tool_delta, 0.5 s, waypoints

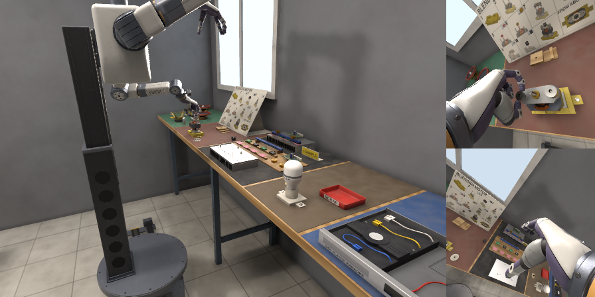R -55 -135 1350, 0 100 0, 91 0 40, 96, tips 15 -12 123, 21 106 124, 4 106 125, -13 107 122, -28 104 102. L -203 328 1643, -2 100 3, -69 1 -72, 4, tips 6 -33 106, 29 -60 107, 7 -44 69, -10 -41 63, -21 -40 56. Camera 1237, -1 31 95, 100 3 0

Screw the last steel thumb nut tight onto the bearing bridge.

R500500500 L500499500500500500508t508504500i492493500m500500500r500500500l500500500
